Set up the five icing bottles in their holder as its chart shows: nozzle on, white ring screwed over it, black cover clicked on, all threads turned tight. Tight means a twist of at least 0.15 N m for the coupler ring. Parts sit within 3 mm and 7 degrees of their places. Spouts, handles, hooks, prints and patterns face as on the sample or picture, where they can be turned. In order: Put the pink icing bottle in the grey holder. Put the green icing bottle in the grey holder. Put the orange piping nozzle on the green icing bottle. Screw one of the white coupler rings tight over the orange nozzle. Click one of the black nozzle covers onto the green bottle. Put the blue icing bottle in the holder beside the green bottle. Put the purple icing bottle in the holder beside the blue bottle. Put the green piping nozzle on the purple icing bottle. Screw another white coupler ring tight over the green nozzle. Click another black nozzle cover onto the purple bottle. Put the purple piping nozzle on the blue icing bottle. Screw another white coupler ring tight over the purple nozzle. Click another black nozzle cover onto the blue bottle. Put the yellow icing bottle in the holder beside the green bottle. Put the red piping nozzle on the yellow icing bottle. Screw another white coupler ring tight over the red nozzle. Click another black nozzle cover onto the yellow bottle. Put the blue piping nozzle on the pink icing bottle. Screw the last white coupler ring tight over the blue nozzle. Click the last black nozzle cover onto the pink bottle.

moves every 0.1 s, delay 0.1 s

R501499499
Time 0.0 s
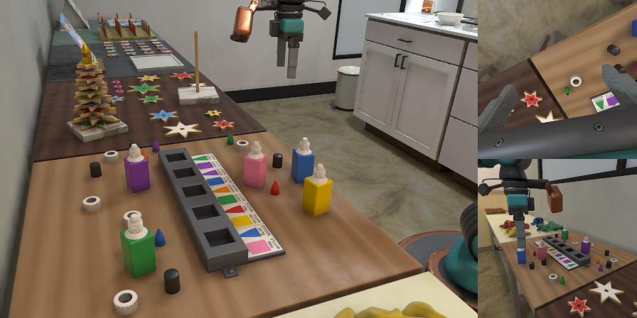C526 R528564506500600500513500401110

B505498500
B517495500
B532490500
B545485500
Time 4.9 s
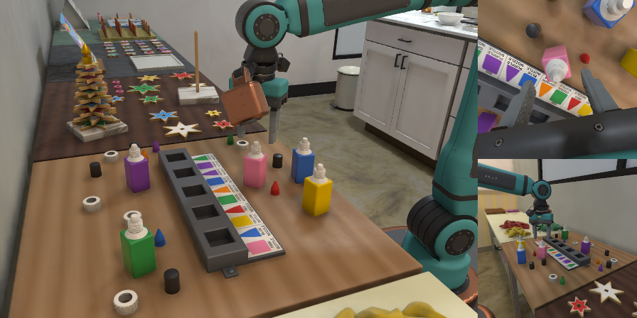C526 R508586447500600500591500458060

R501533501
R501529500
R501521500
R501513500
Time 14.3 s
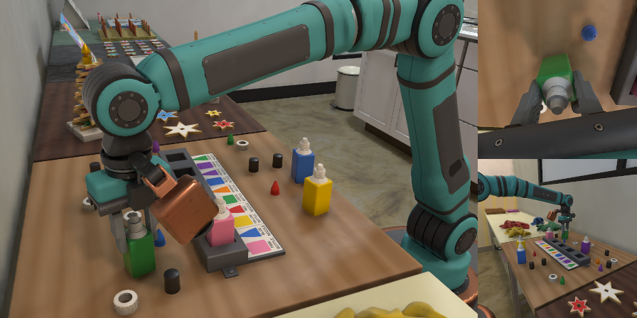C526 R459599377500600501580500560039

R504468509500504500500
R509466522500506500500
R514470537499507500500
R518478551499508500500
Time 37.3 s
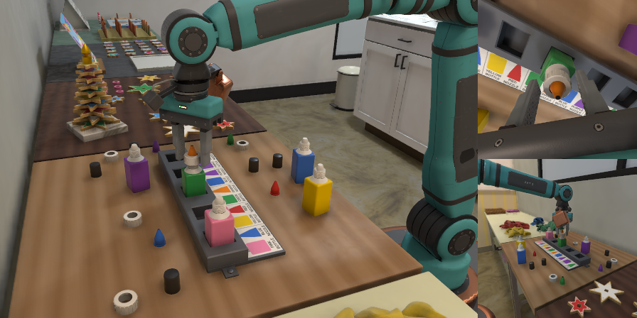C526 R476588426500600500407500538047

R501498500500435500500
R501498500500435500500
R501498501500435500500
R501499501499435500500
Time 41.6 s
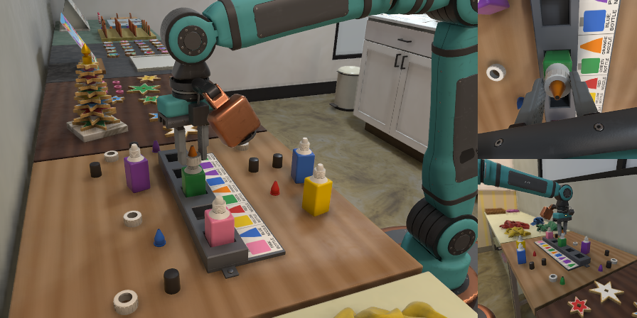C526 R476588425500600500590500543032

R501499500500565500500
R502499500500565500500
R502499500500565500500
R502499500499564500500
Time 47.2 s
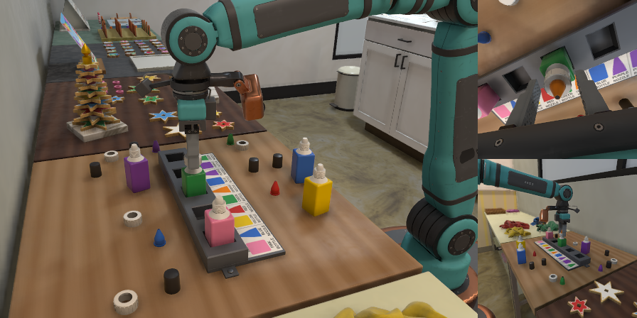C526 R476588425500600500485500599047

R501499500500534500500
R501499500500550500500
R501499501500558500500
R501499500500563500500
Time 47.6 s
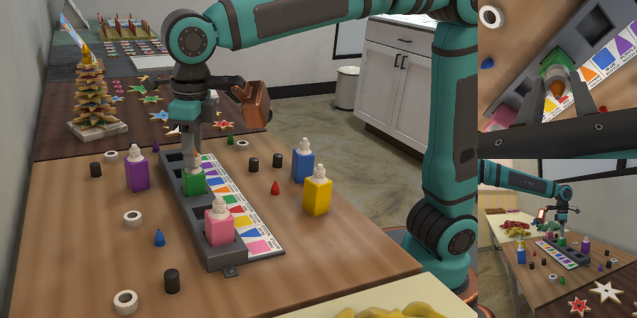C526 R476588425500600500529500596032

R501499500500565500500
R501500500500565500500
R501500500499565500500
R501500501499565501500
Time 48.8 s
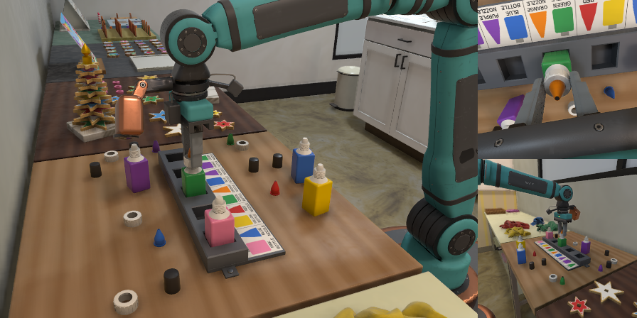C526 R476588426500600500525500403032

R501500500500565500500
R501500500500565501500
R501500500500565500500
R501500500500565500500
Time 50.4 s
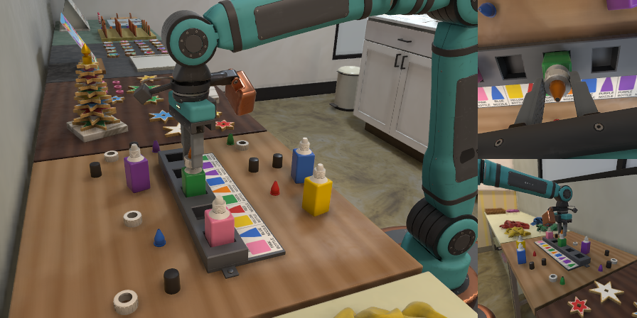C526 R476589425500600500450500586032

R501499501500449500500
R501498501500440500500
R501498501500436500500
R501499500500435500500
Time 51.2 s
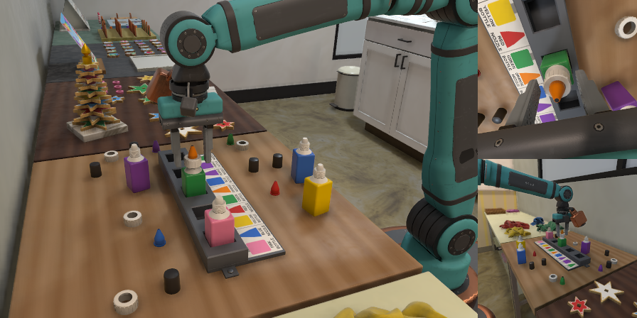C526 R476589425501600500409501458047

R501498501499436501500
R501499500500436500500
R501499500500435500500
R501499500500435500500
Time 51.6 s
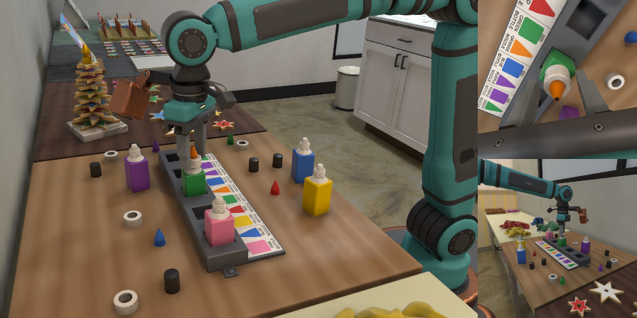C526 R476589425500600500480501402047

R501499501499435500500
R501499501499436500500
R501498501499435500500
R501498501500435500500
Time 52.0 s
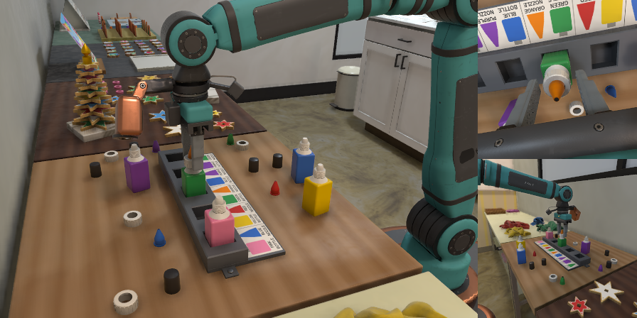C526 R476589425500600500550500413047

R501499501500435500500
R500499501500436500500
R500499500500436500500
R501498500500435500500
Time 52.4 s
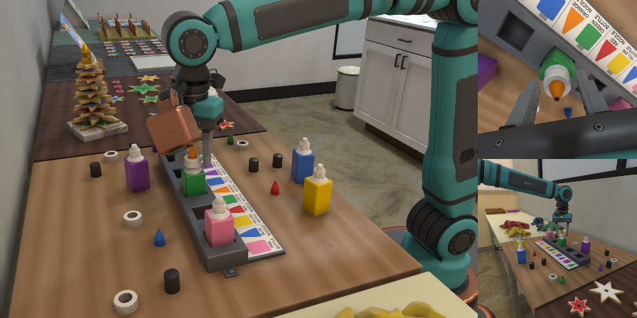C526 R476589425500600500598500478047

R501499500500435499500
R501499501500435499500
R500499501500436499500
R501499501500437500500
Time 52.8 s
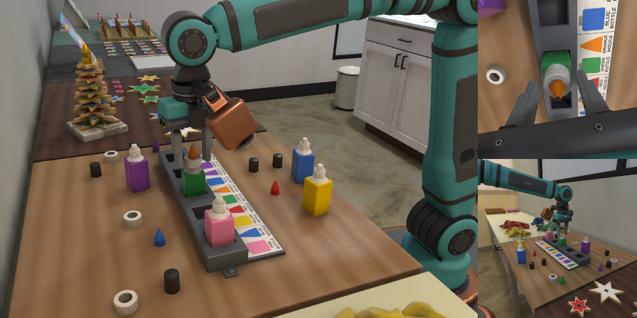C526 R476589425500600500582500558047

R501498500500440500500
R501499500500450500500
R501499500500463500500
R501499501500479500500
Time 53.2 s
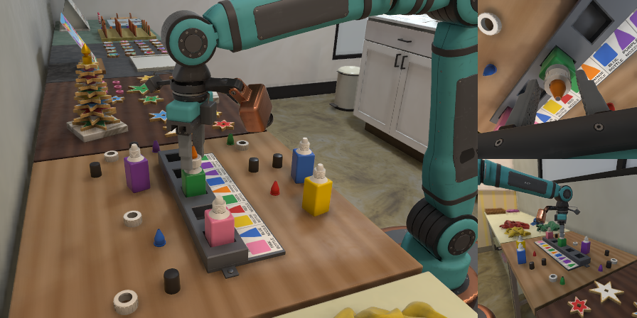C526 R476589425500600500523500597047

R501498501500491500500
hold
hold
R501499500500518500475
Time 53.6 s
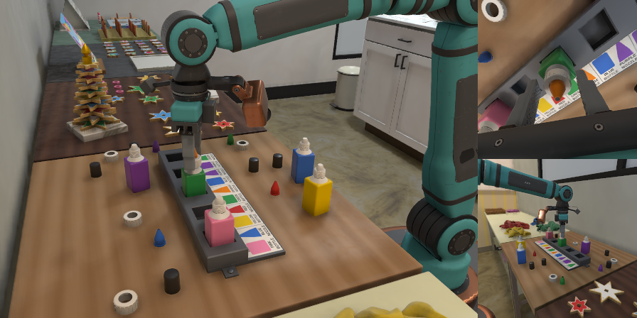C526 R476589425500600500510500599047

R501499500500537500500
R501499500500554500500
R501499501500560500500
R501499501500564500500
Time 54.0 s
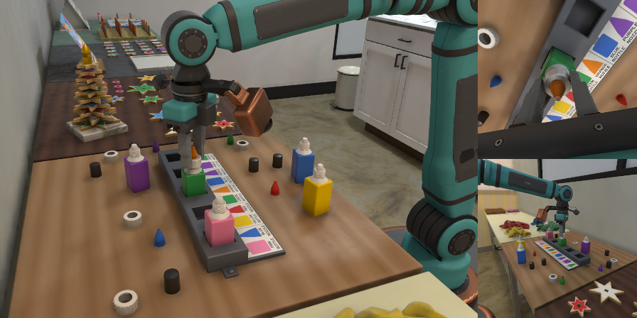C526 R476589425500600500555500584032

R501499501500565500500
R501499500500565500500
R501499500500565500500
R501500500500565500500
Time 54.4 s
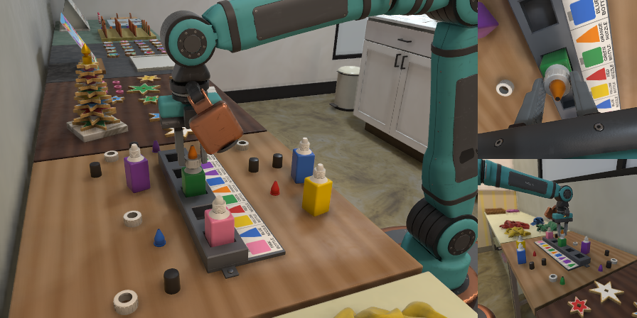C526 R476589425500600501599500516032

R501500500500565500500
R501500500500565501500
R502500500500565501500
R502500500500565501500
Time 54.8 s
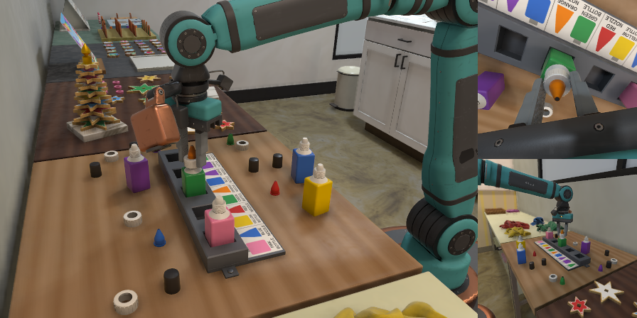C526 R476589425500600501571500430032

R501500500499565500500
R501500500499565500500
R501500500499565500500
R501500500500565500500
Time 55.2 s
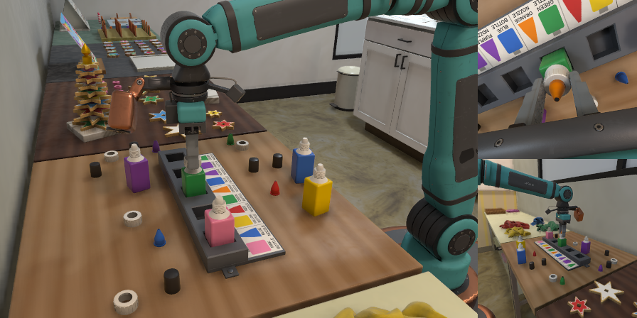C526 R476589426500600500506500400032

R501499500500565500500
R501499500500565500500
R501500500500565500500
R501500500500565500500
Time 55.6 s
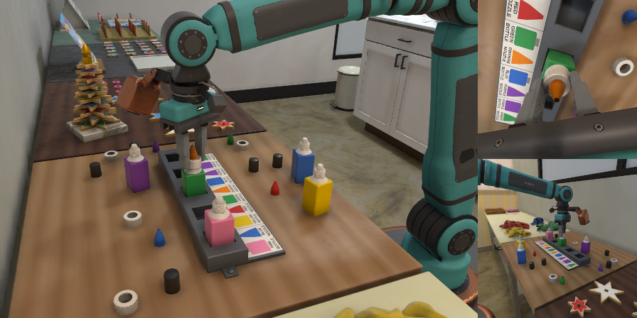C526 R476589426500600500430500428032

R501500500500565500500
R501500500500565500500
R501500500500565500500
R501500500500565500500
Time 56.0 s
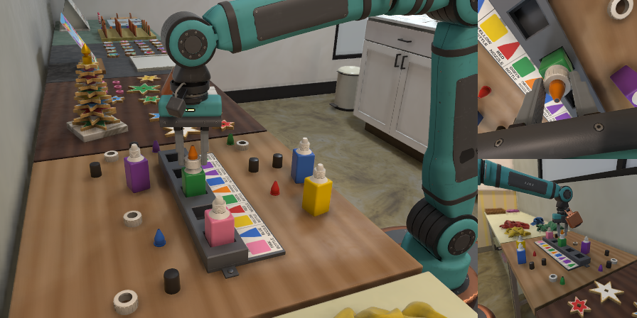C526 R476589426500600500400500503033

R501500500500564500500
R501500500500561500500
R501500500500554500500
R502499500500535500500
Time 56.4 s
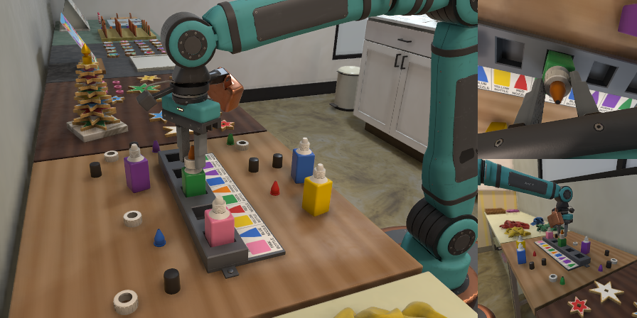C526 R476590425500600500431500573033

hold
R502499500
R501499500499502500500
hold
hold
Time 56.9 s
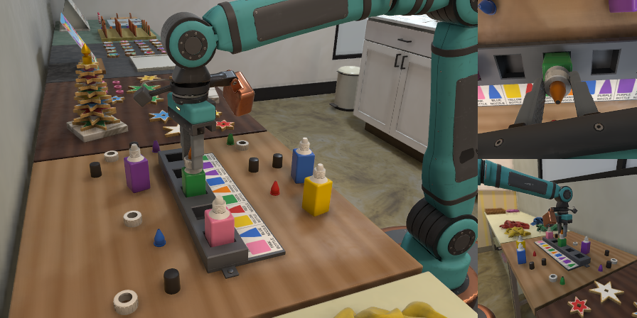C526 R476590425500600500448500586032

R502499500500501500515
hold
hold
hold
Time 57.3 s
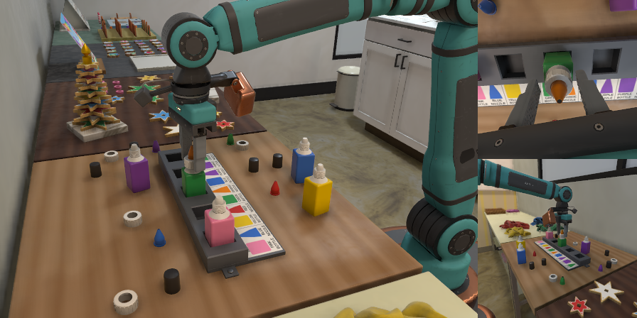C526 R476590425500600500449499586047

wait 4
R500498501
hold
hold
R501499501
hold
hold
R501493501500499500500
R501488501500498500500
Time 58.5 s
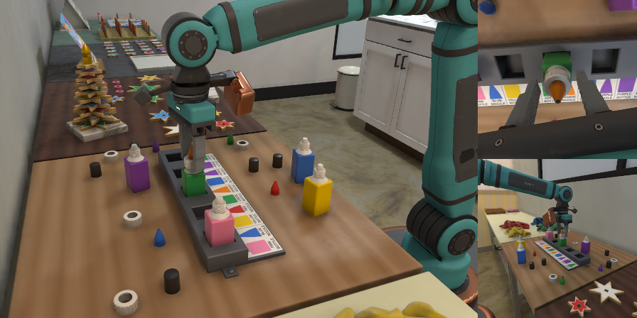C526 R476590426500600500449500586047

R503483503500496500500
R507484507500495500500
R515491517500493500500
R524501528500492500492
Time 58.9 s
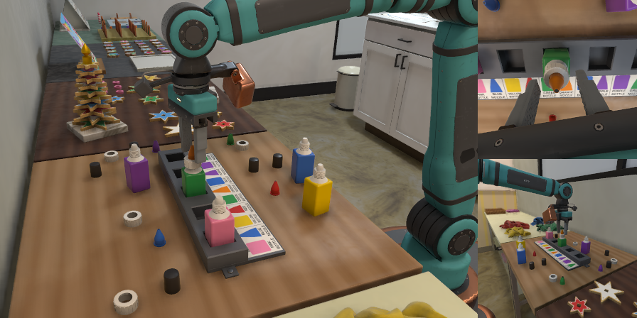C526 R477585427500600500445500584047

R533510538499490500500
R538515544500490500500
R540519547500489500500
R540521547501489500500
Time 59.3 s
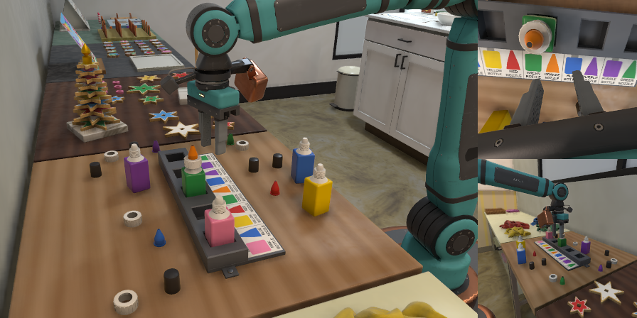C526 R487588439500600499436500577039

R538522544500490500500
R535521540500491500500
R529519533501492500500
R523516526501493500500
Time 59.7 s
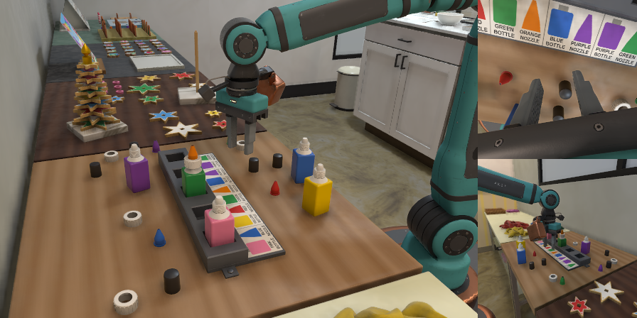C526 R501596455500600499426501568039

R515513517501495500500
R510509510500497500500
R504504504501498500500
R502501502
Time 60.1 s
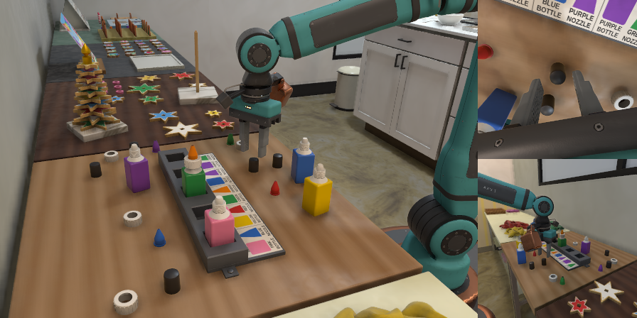C526 R507601463500600499422500562039

hold
R501499500
hold
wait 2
R501504500
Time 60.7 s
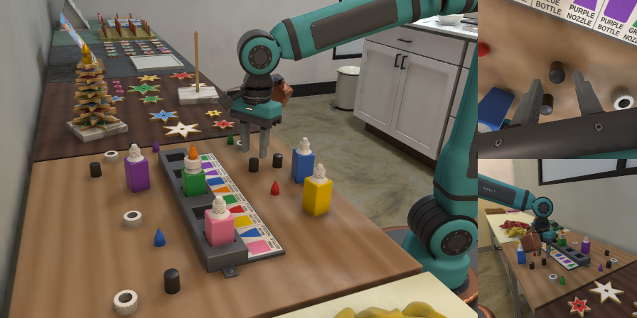C526 R507602463500600500421500561039

R501509500
R501516500
R500518500
R500516500
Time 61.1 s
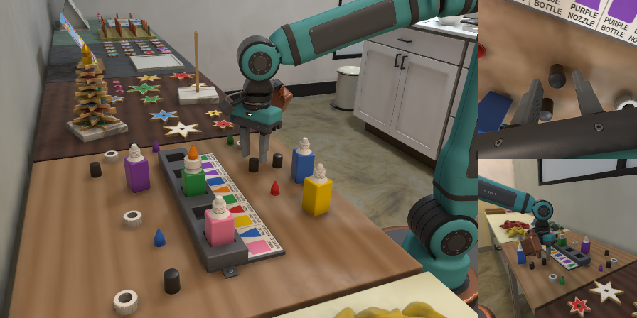C526 R508606463500600500421500561039

R501511500
R501505500
R501501500
hold
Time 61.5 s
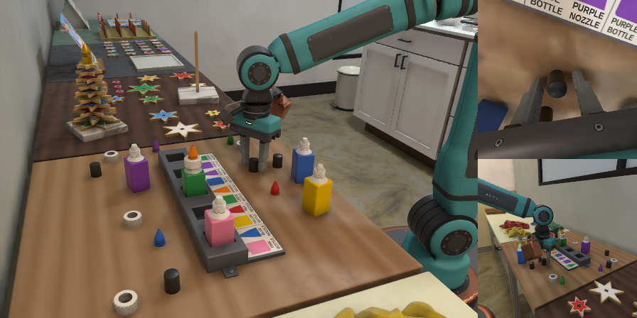C526 R507610463500600500421500561039

R501499500500500500473
hold
hold
hold
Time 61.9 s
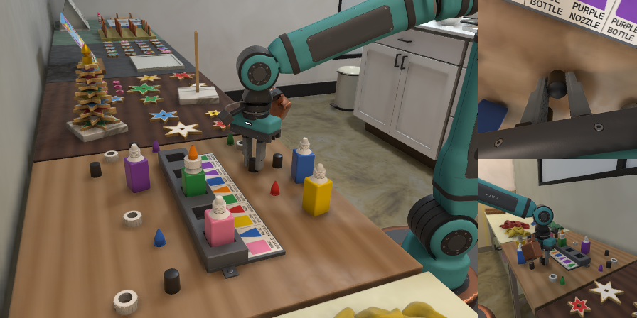C526 R507610463500600500421500561023

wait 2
R500493499500499500500
R498487497500497500500
R492476490500496500500
R487468483500494500500
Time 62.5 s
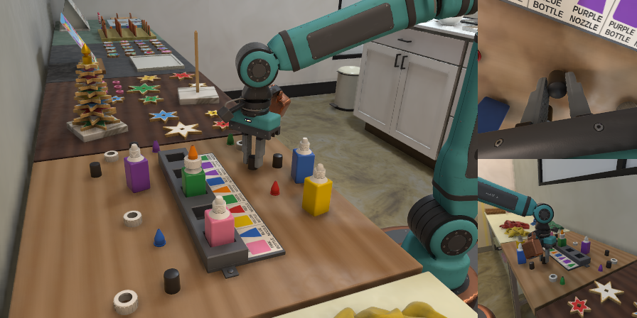C526 R507608463500600500420500560022

R479460474500493500500
R474457468499491500500
R470456463499490500500
R468458461499489500500
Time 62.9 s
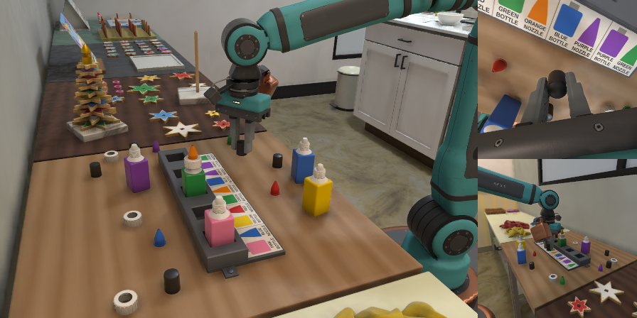C526 R499593453500600500415500552022

R467459459500489500500
R466462459499489500500
R467468461499489500500
R470474464499490501500
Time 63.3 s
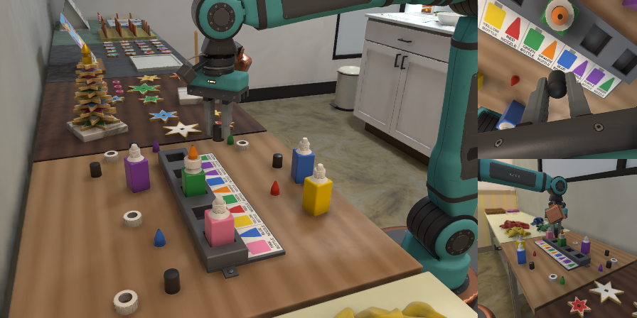C526 R486579438500600500408500539022

R475484469500491501500
R480493475500493501500
R487502484499495500500
R494506492499496500500
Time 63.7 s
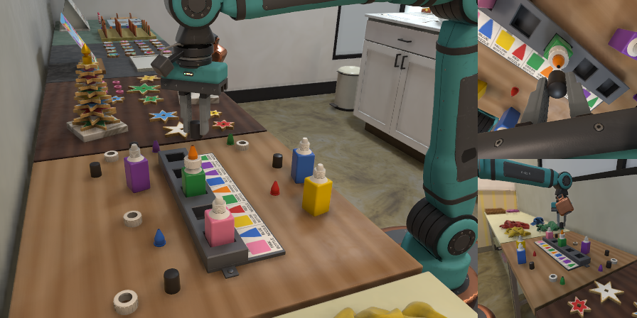C526 R477574427500600501404500529022

R499505498
hold
hold
hold
R501504501
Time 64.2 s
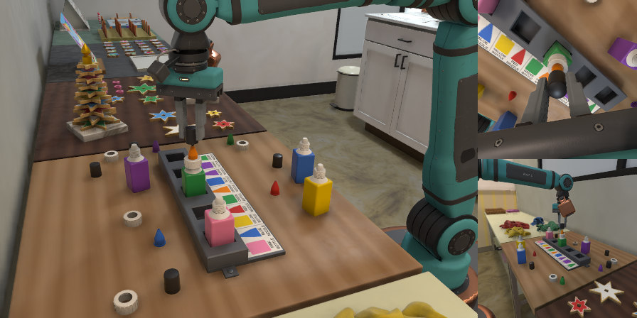C526 R476576425500600500404500526022

R501510501
R501516501
R500518501
R500518501
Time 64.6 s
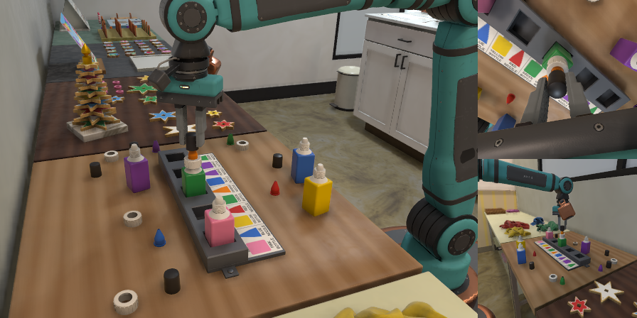C526 R476580426500600500404500526022

R501517501
R501513501
R501512500
R500513501
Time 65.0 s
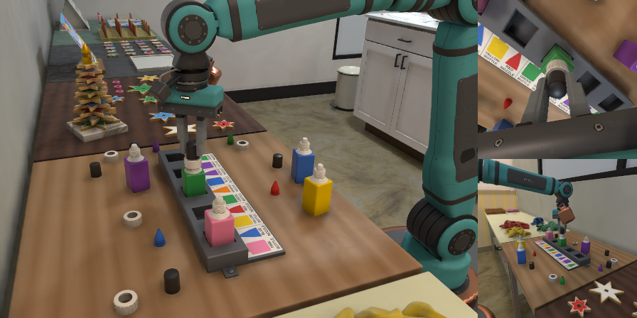C526 R476584426500600500404500526022

hold
R501509501
R501504501
R501499501
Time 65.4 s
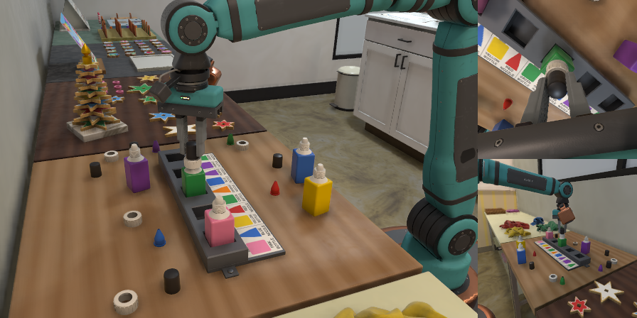C526 R476584426500600499404500526022

R501494501
R501491501
R501489501
R501491500
